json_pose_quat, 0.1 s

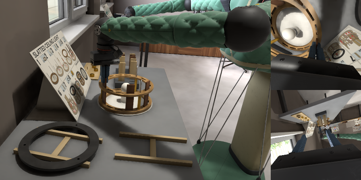R 702 -524 973, 15 89 -42, -99 17 1, 66. L 822 290 887, 0 0 -100, 91 42 0, 4. Camera 791 1214 1259, -10 -91 -41, -99 8 8
{"right": {"position": [0.702, -0.524, 0.973], "rotation": [0.409, -0.542, 0.647, 0.348], "gripper": 0.066}, "left": {"position": [0.822, 0.290, 0.887], "rotation": [0.001, -0.540, -0.842, 0.000], "gripper": 0.004}}

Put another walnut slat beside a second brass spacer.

{"left": {"position": [0.822, 0.289, 0.884], "rotation": [0.002, -0.540, -0.842, -0.001], "gripper": 0.000}}
